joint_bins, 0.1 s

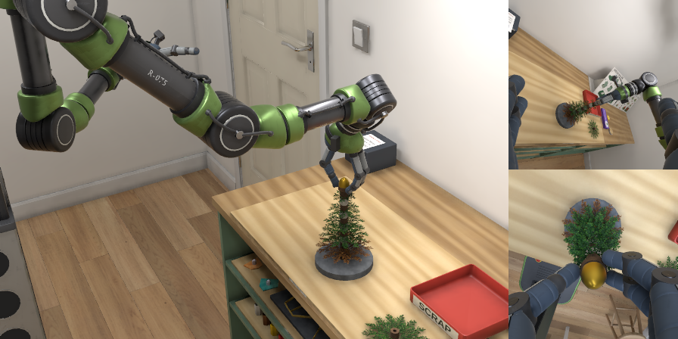R joints -5 36 54 37 -105 72, 643 -109 230, 0 -1 -100, 48 -88 1, 22, tips 0 -22 145, 12 17 147, -12 18 146. L joints 49 -12 113 113 -102 67, 448 289 428, 81 -54 -22, -19 -60 77, 126, tips 0 75 145, 12 -74 147, -12 -74 147. Torso joints 827. Base. Camera -58 -1266 1005, 34 81 -48, 91 -41 -6

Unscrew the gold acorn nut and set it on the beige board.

128 118 144 125 151 164 47 128 128 128 128 128 128 128 128 128 128 128 128 128 128 128 255 128 128 128 128 128 128 128 128 128 128 128 128 128
